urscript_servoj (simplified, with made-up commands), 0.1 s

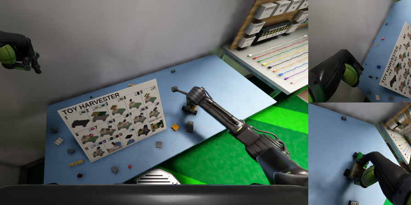R joints 33 32 -48 97 11 -85 71, 521 -209 814, -1 1 -100, 89 -46 -1, 43, tips 15 17 124, 24 75 125, 6 75 125, -10 43 56, -22 41 51. L joints 71 84 -37 119 90 -87 25, 396 358 1170, -1 -1 -100, -99 17 0, 0, tips 21 -43 81, 18 -44 123, 6 -43 75, -10 -40 66, -22 -39 60. Torso joints 456. Base. Head 0 54. Camera 95 2 1415, 59 0 -81, 0 -100 0
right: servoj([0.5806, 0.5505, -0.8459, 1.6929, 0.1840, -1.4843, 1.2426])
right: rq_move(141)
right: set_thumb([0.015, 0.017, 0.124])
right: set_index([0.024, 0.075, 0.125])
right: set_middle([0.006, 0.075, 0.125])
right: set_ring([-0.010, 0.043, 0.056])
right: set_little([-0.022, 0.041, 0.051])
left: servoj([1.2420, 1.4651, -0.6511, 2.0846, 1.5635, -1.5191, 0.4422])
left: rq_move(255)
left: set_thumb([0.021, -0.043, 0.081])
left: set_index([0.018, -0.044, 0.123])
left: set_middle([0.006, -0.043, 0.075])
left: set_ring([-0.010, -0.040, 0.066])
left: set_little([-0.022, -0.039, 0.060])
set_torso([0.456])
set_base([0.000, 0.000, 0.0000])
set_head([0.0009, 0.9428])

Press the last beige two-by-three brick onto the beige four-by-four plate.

right: servoj([0.5753, 0.5452, -0.8495, 1.6812, 0.1766, -1.4724, 1.2459])
right: rq_move(181)
right: set_thumb([0.016, 0.034, 0.121])
right: set_index([0.023, 0.067, 0.124])
right: set_middle([0.006, 0.068, 0.124])
right: set_little([-0.021, 0.041, 0.051])
left: servoj([1.2419, 1.4642, -0.6513, 2.0838, 1.5629, -1.5194, 0.4419])
left: set_thumb([0.021, -0.044, 0.080])
left: set_little([-0.022, -0.038, 0.060])
set_base([0.000, 0.000, 0.0004])
